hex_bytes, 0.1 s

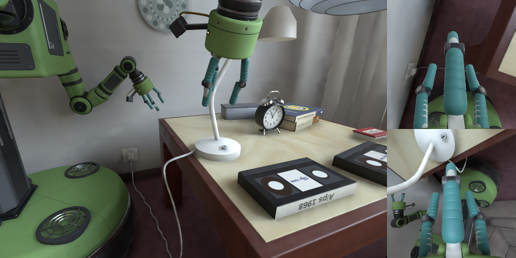R 49 61 396, -12 91 40, 26 42 -87, 55. L -182 199 948, 44 85 29, 86 -30 -41, 61. Camera 690, 0 32 95, 100 0 0

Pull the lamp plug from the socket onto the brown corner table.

8008008008008008007678057B080E82680E7E9665
